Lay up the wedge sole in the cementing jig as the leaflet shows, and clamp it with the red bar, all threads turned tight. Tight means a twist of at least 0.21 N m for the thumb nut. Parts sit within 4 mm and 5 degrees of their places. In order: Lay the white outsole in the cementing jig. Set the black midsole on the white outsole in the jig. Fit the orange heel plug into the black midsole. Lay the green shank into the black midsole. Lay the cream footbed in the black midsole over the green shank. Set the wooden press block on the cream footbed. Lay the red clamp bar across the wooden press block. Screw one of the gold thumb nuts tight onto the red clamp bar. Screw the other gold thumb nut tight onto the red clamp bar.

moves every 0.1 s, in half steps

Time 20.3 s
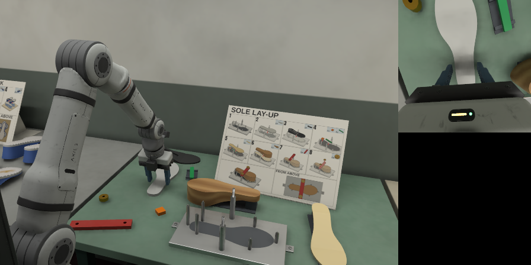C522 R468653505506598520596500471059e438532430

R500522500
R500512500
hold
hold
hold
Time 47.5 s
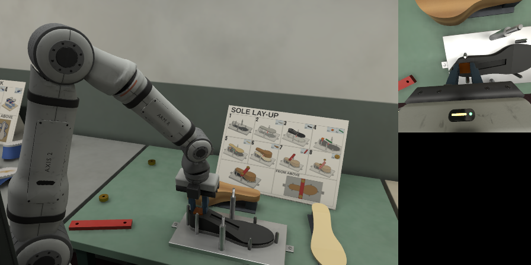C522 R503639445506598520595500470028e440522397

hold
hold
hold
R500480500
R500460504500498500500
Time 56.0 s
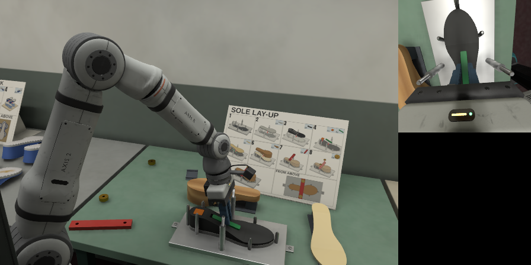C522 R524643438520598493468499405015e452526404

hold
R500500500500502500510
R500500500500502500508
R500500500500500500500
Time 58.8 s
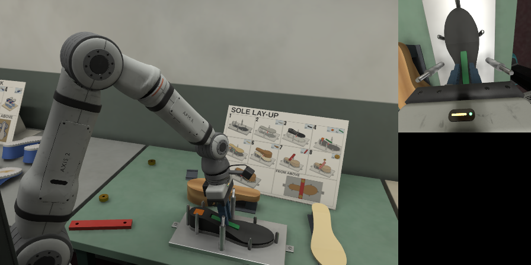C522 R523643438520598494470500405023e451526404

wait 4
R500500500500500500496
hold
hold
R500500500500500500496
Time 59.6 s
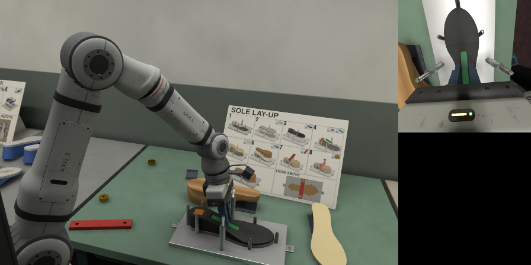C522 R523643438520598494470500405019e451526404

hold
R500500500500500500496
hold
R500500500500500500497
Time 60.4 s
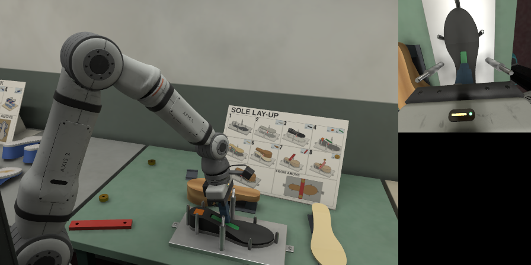C522 R523643438520598494470500405000e451526404

hold
R498498501
hold
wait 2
R500500500500500500523
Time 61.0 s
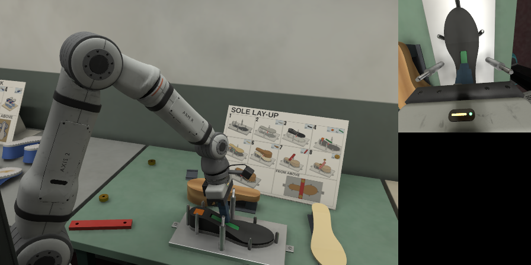C522 R523643438520598494470500405000e451526404

hold
hold
hold
hold
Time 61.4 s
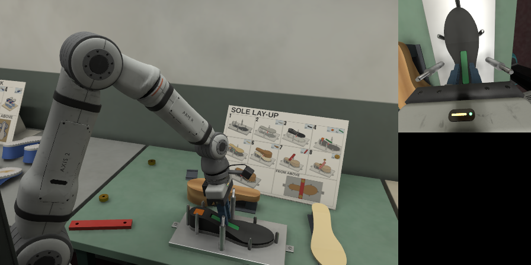C522 R523643438520598494470500405023e451526404

hold
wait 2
R504480502502498499500
R511460503502492499540
R535450504506478494540
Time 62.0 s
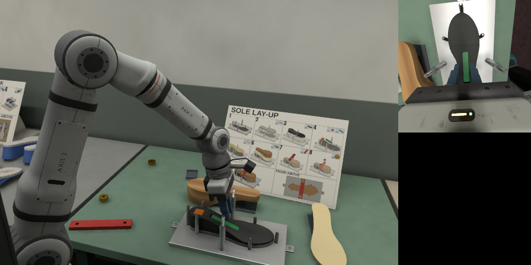C522 R524637438521598496474501403023e449525402

R560454510510462489540
R584460515509448480540
R595470515505442474538
R604480514498438471500
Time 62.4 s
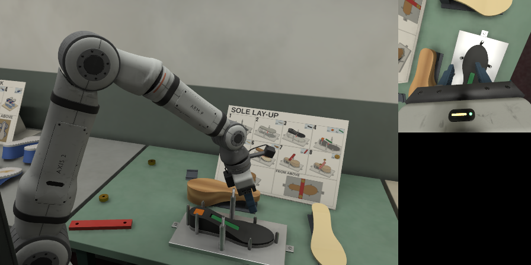C522 R542630441534593511513507401055e451525400

R611484512491434470500
R617492511482430474500
R620498509474428481500
R615508508471430494500
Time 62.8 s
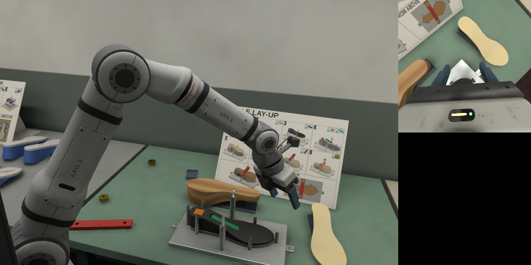C522 R567628442540590518560489421071e464531402

R605512507472432508500
R592518505478436518500
R580522505484442524500
R568524503490450522500
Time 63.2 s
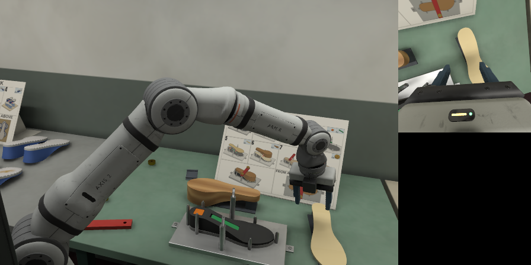C522 R586632443518597518590491456071e487548406

R556524503495458519500
R540526501499468514500
R526528501501480509500
R514518501501490502500
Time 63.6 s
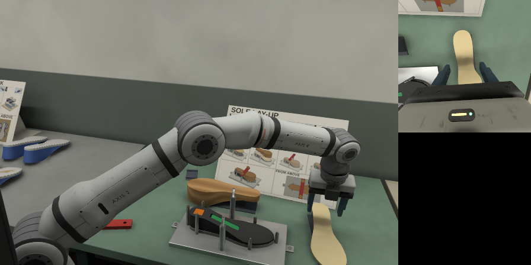C522 R593638443505598520597500476071e502566407

hold
R500498500
hold
hold
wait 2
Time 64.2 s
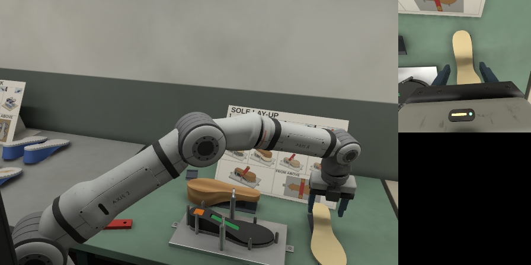C522 R594638443505598520597500477071e502567407

R501514502500500500496
R500528504499500503500
R500538504499500503496
R499538503500500500496
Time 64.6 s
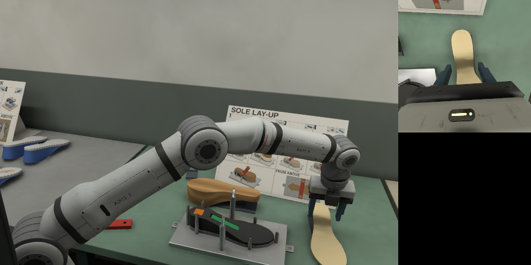C522 R594643444504598520597501476064e503569408

R500530500500500500496
R500524500500500500496
hold
hold
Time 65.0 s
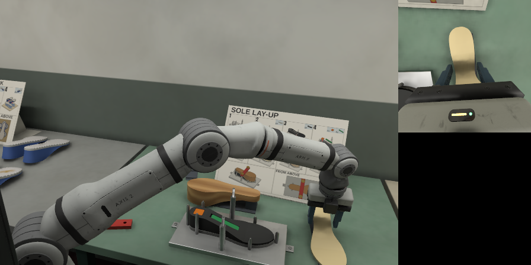C522 R594648444504598520597501476059e504570408

R500498500
hold
R500500500500500500496
hold
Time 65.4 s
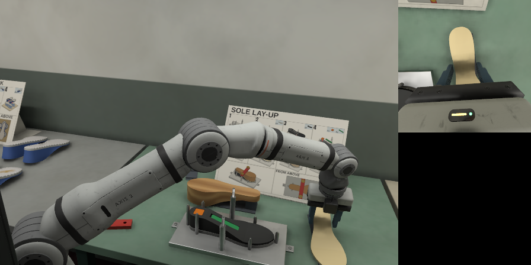C522 R594648444504598520597500476055e504570408

R500500500500500500496
hold
R500500500500500500496
hold
R499500498500500500496
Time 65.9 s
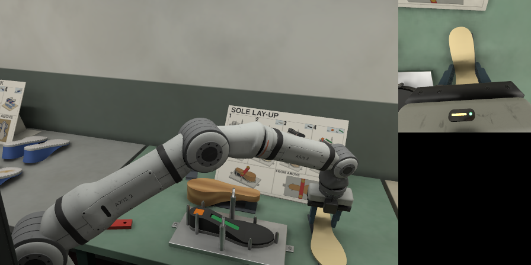C522 R594648444504598520597500476049e504570408

hold
R500500500500500500496
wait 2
R498478501499498498500
R496456505500492496500
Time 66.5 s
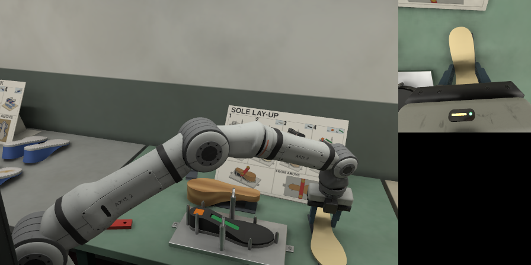C522 R594647444505598520597500477049e504569408

R486436516498480485500
R473430526496470474500
R461428533494460464500
R454434533493454458500
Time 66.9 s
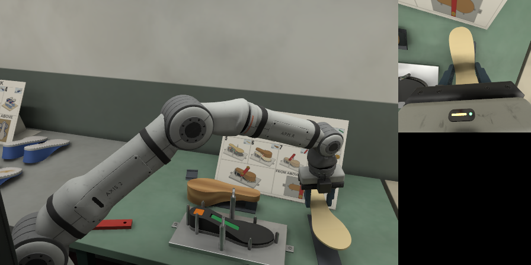C522 R589633449518596519598482498049e493555409

R438442528491448454500
R420446523487444459500
R400452512483440473500
R385464500480440491500
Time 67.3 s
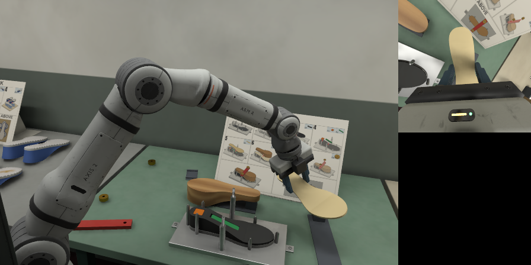C522 R573622454536591522582458538049e472536407

R377476486479444508500
R375486475479446522500
R380494468480452533500
R385500465481456537500
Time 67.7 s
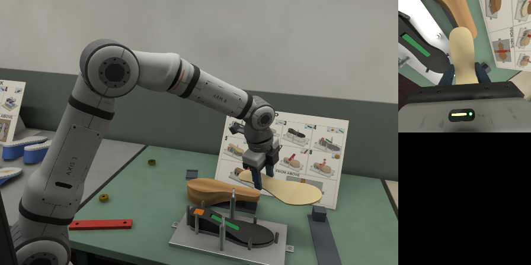C522 R547618450517597520564474573049e458528402

R389506464484458540500
R394514461487460541500
R406524461492466537500
R420534464495472531500
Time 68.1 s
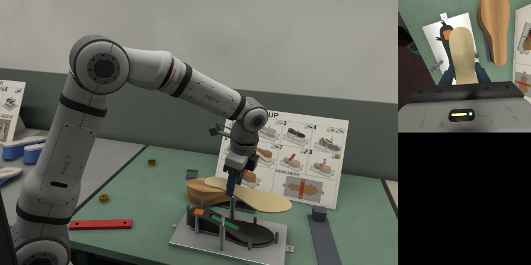C522 R524621443486598512544495590049e455527401

R446540477496482521500
R471538487497490511500
R490524495
hold
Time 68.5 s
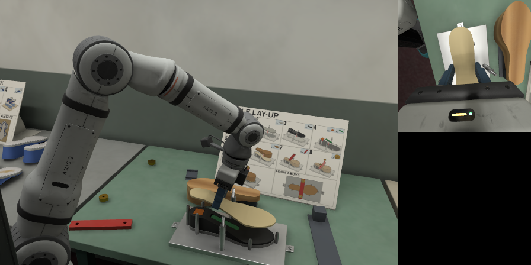C522 R516628439475597509535501594049e457527401

R500500500500500500500
hold
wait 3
R500514500
R500528500
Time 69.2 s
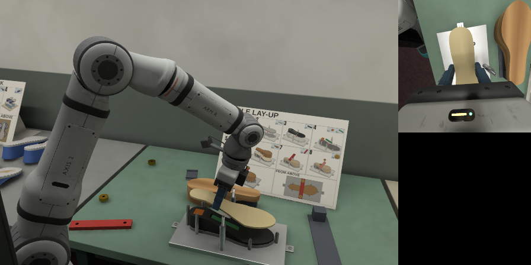C522 R516629439475597509535501594049e457528401

R500536500
R502538499
R502538499501500497500
R502536499500500496500
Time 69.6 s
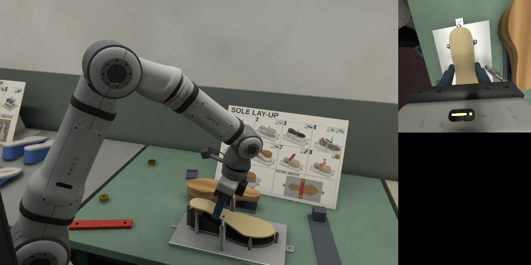C522 R517637439476597509535500594049e461529403

R500528500498500492500
R500520500498500492500
R498510501499500494500
hold
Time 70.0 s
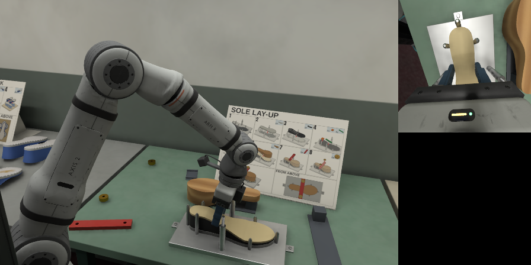C522 R517642439480598507535500594049e461530404

hold
hold
R500500500500500500510
R500500500500500500507
hold
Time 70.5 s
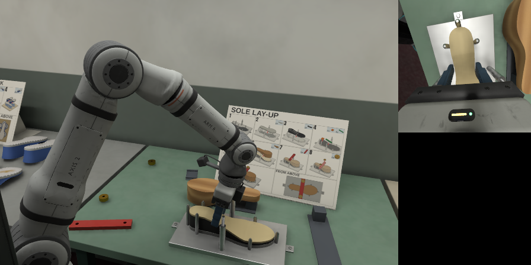C522 R517642439480598507535500594056e461530404

hold
R500500500
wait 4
R500480500
R500456500
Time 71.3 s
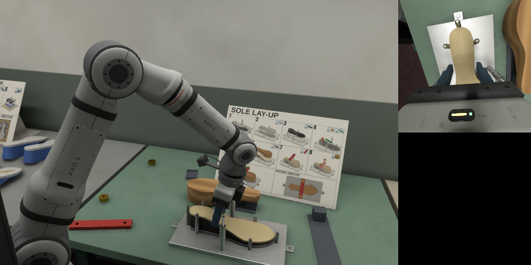C522 R517641439480598507535500594056e460529403

R500430507501500497500
R500420519503498493540
R500430549510498478540
R498452578514498466540
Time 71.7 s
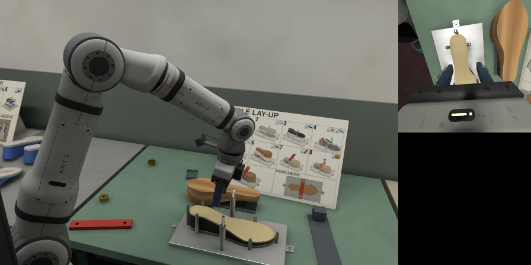C522 R517626444488599510534495594058e451525401

R491474604517496466540
R486494616514494477540
R479514616503494501533
R474528607492492521500
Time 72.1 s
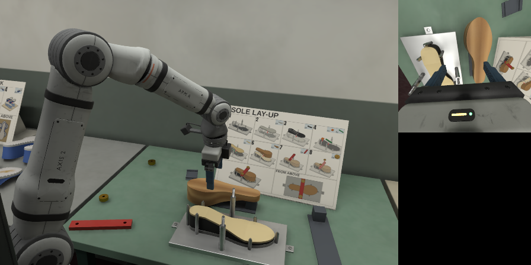C522 R514623467503599517529483594094e447525406

R474538588484492531500
R477540566484492531500
R483540541489494521500
R491538524496498512500
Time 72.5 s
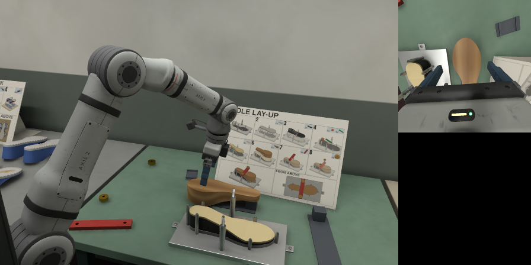C522 R510632482482598506525499597109e459535421

R495522510499500505500
hold
hold
hold
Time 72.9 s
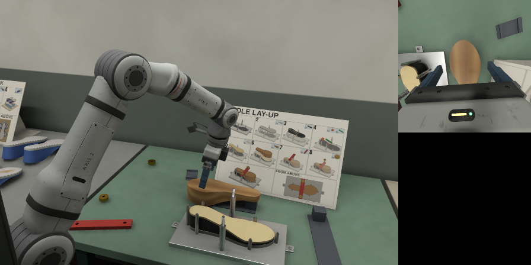C522 R509634483480598505525500597109e461536423

hold
hold
hold
R500516500500500500496
R500532500
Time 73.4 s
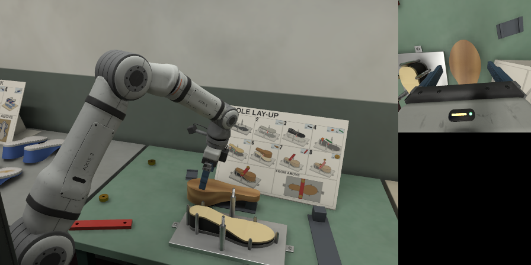C522 R509637483480598506525500597109e461537424

R500544500
R500546500498500501496
R500538500500500500496
R500528500500500500496
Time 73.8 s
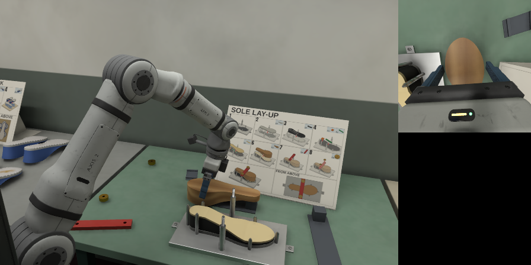C522 R510645484480598505525500597100e464539426

R500514500500500500496
hold
hold
hold
hold
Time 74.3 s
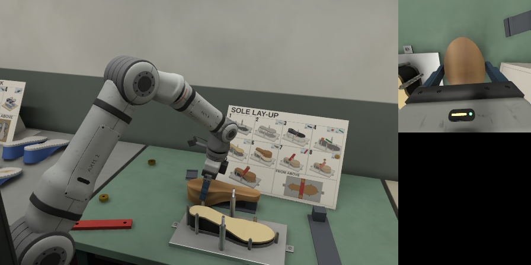C522 R510646484479598505525500597097e464540427

R500500500500500500460
R499500498500500500460
R500500500500500500460
R500500500500500500490
R500500500500500500490
R500500500500500500490
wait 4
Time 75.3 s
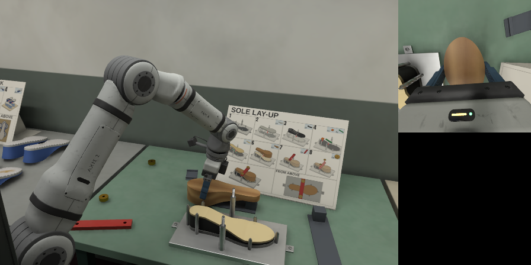C522 R510646484479598505525500597087e464540427

R510486501499508498500
R522472501497520495500
R542462500495538491500
R558460500494554490500
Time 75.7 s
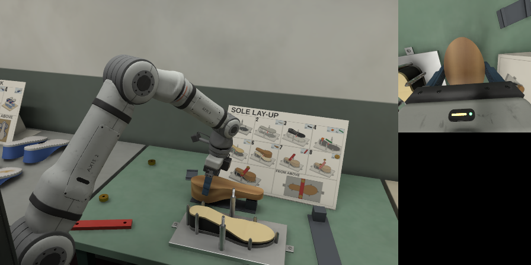C522 R514642484483598506540502592087e464539426

R572462496493568488500
R578464490493576485500
R576466482496580486500
R571468474497580488500
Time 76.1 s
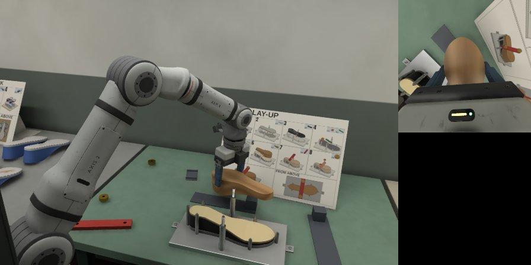C522 R530635481495600507581500558087e467540423

R565472465498582489500
R560474456499582491500
R553476449500584493500
R547476443500584493500
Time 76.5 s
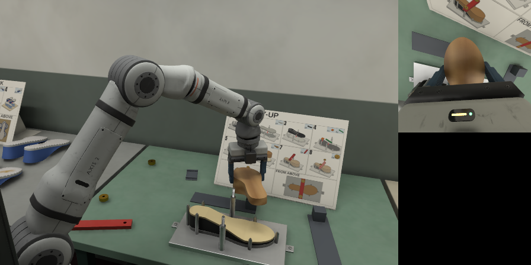C522 R542630472506600506600494501087e468538419

R537480438500584493500
R528482434503584493500
R517486431504584495500
R507488430504584495500
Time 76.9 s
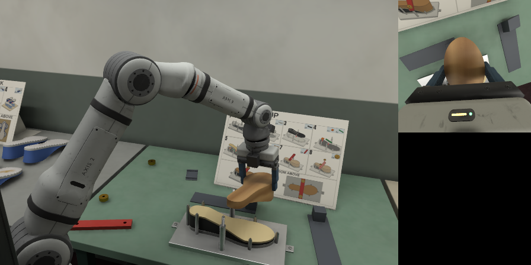C522 R549627458513599502581490442087e467535413

R494494433506586494500
R486500434508586493500
R479506435509584495500
R475510440511582495500
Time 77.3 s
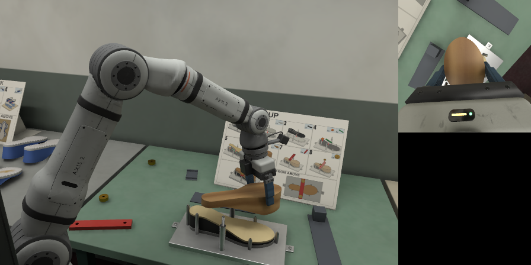C522 R546627444518598497531492405087e462531407

R472510447511574495500
R473510456510564494500
R479510466507550496500
R484508474506536499500
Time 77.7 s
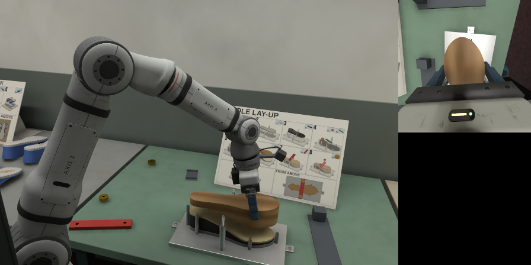C522 R541630435521598495484499401087e456527402

R492502486504520500500
hold
hold
hold
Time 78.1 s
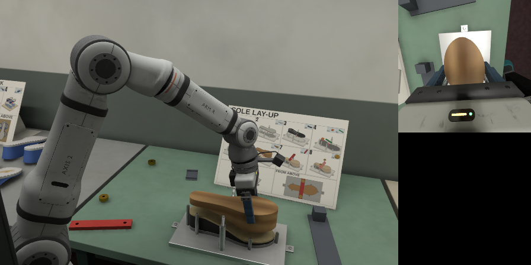C522 R540631433521598495475501403087e455527401

hold
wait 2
R498510501499500503500
R498520501
R500526500
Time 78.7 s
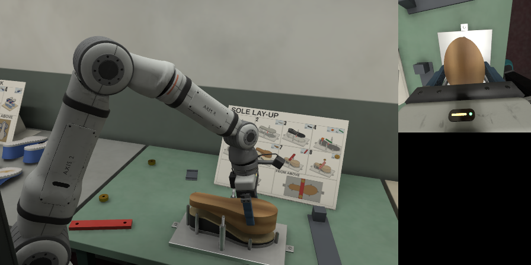C522 R540633433520598495475500403087e457528402

R499526498
R499522498
R500514500
R498506501
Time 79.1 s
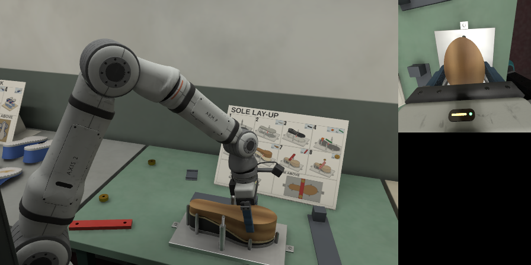C522 R540638433520598495475500403087e459529403

hold
hold
R499500498500500500510
R499500498500500500508
